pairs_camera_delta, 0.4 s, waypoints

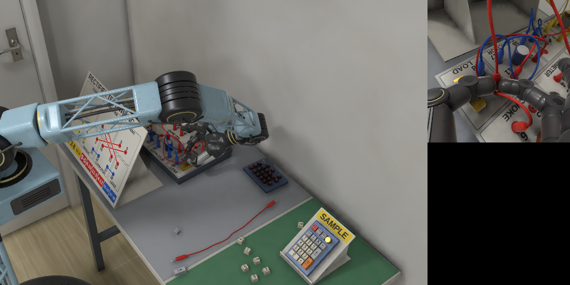R -96 35 1936, -84 30 45, 9 -74 66, 3, tips 0 -16 160, 30 94 176, 0 10 161, -30 94 176. Base. Camera 1358, 1 -76 -65

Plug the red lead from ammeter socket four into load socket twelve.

position x=+3 y=-1 z=+3 rotation rx=+0.0 ry=+2.4 rz=-2.1 grip=-3 thumb thumb_x=+0 thumb_y=+21 thumb_z=-15 index index_x=+0 index_y=+0 index_z=+0 middle middle_x=+0 middle_y=-30 middle_z=-23 ring ring_x=+0 ring_y=+0 ring_z=+0 | base forward=+0 left=+0 turn_left=+0.0
